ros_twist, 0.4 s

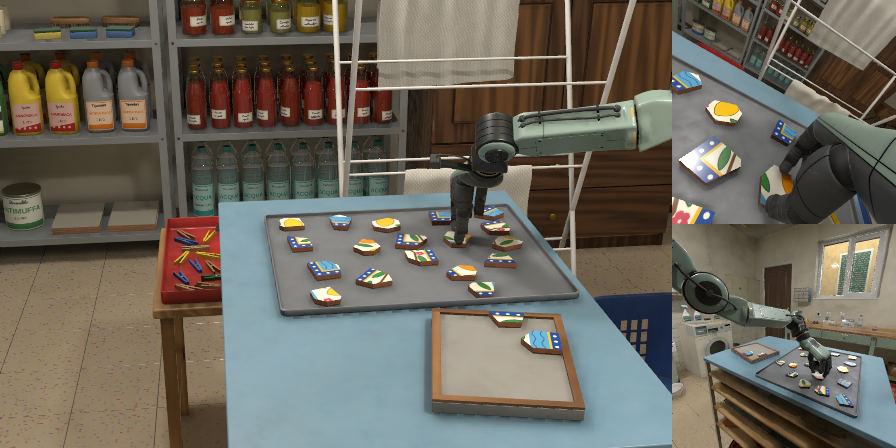R 678 -290 32, 9 -2 -100, -10 -99 1, 18, tips 19 30 149, 20 83 150, 8 53 89, -14 49 79. Base. Camera 1057 1369 758, -8 -92 -39, -100 8 1

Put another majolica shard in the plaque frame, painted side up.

twist: {linear: {x: -0.001, y: 0.001, z: 0.011}, angular: {x: 0.00, y: 0.00, z: 0.00}}
gripper: {position: 0.003}
thumb: {thumb_x: 0.003, thumb_y: 0.024, thumb_z: -0.008}
index: {index_x: 0.004, index_y: -0.023, index_z: -0.007}
middle: {middle_x: 0.000, middle_y: 0.000, middle_z: -0.013}
ring: {ring_x: 0.000, ring_y: 0.000, ring_z: -0.008}
cmd_vel: {linear: {x: 0.000, y: 0.000}, angular: {z: 0.000}}
